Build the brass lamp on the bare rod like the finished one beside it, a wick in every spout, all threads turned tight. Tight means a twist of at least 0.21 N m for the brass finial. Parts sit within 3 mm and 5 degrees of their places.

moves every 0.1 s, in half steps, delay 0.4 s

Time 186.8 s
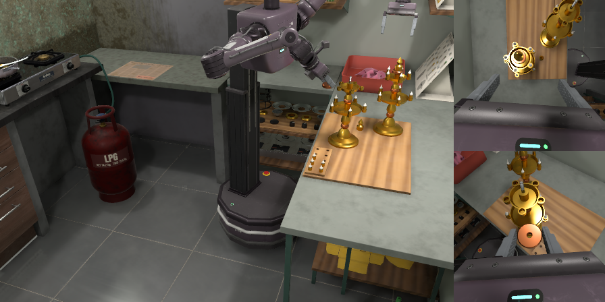C531 R601669661561574527540500408046e486636633 L681638713484593468410500544110e638583793

R502494507
hold
hold
R522496502
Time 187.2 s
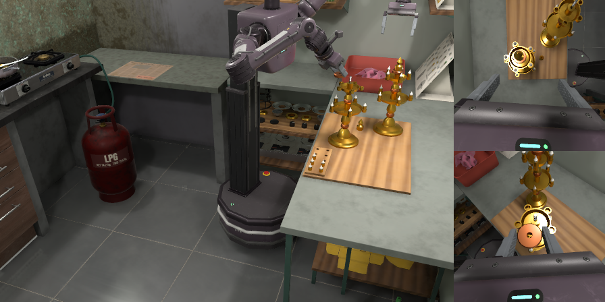C531 R613663671558575533549500413046e507639627 L681638714484593468410500544110e638583793

R543494507
R552496509e554488498
R545502509e543486499
R525508505e524494499
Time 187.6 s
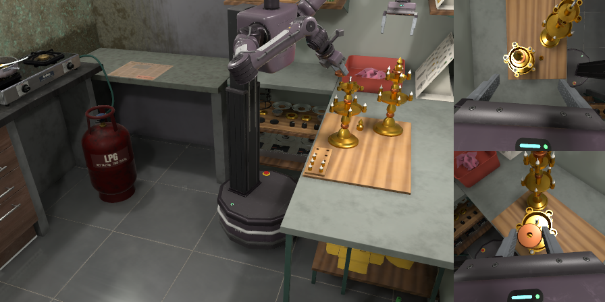C531 R613662671558574533549500413046e508639627 L680638714484593468410500544110e638583793

R505516504e506504499
R496520502e497510500
R496520499e497510500
R496518499e500506500
